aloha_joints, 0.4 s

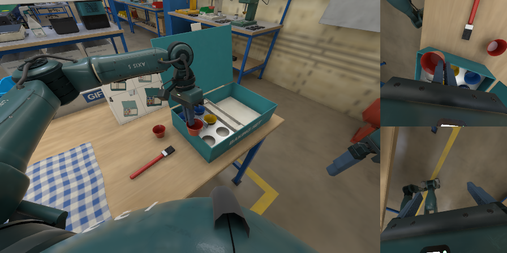R joints 63 81 -46 130 -83 105 -131, 321 -329 204, 1 0 -100, 0 -100 0, 110. L joints 89 31 -85 93 -79 90 23, 456 88 161, -14 -16 -98, 62 76 -21, 5. Torso joints 370. Base. Head 12 46. Camera 108 16 500, 68 14 -72, 20 -98 0
[1.551, 0.550, -1.484, 1.624, -1.385, 1.573, 0.393, 0.05, 1.093, 1.410, -0.803, 2.268, -1.443, 1.835, -2.294, 1.00, 0.370, 0.000, 0.000, 0.000, 0.201, 0.800]

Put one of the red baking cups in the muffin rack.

[1.523, 0.400, -1.504, 1.484, -1.421, 1.535, 0.395, 0.04, 1.093, 1.410, -0.803, 2.268, -1.443, 1.835, -2.294, 1.00, 0.370, 0.000, 0.000, 0.000, 0.202, 0.800]
